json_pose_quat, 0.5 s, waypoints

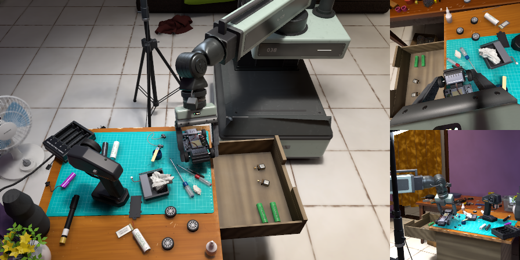R 587 -337 464, 48 9 -88, 19 -98 1, 87. Camera 1148 -354 1176, -68 0 -74, 0 100 0
{"arm": {"position": [0.587, -0.337, 0.464], "rotation": [0.021, -0.964, -0.093, -0.249], "gripper": 0.087}}

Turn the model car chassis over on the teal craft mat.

{"arm": {"position": [0.609, -0.325, 0.522], "rotation": [0.066, -0.897, -0.144, -0.413], "gripper": 0.082}}
